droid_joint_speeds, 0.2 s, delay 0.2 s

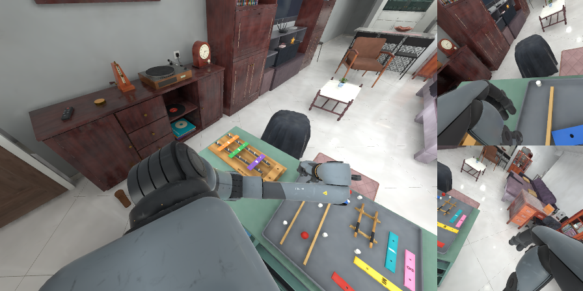R joints -31 69 75 126 95 -99 12, 336 -502 470, 0 0 -100, 100 0 0, 96, tips 17 -13 122, 29 106 123, 6 107 125, -18 107 121. L joints 27 16 -31 83 -8 -97 95, 620 199 87, 5 -6 -100, -47 -88 3, 29, tips 17 -24 123, 26 -69 125, 6 -70 125, -13 -40 67. Torso joints 705. Base. Head 62 46. Camera 88 71 681, 33 61 -72, 88 -47 0

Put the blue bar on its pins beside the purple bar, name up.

[0.00, 0.00, 0.01, 0.00, 0.01, -0.01, 0.01, 0.00, 0.000, 0.000, 0.000, 0.000, 0.000, 0.000, 0.000, 0.000, 0.000, 0.000, 0.000, 0.000, 0.32, -0.12, -0.25, -0.45, 0.20, 0.43, -0.20, 0.70, 0.000, 0.000, 0.000, 0.000, 0.000, 0.000, 0.000, 0.000, 0.000, 0.000, 0.000, 0.000, -0.002, 0.000, 0.000, 0.00, 0.00, 0.00]
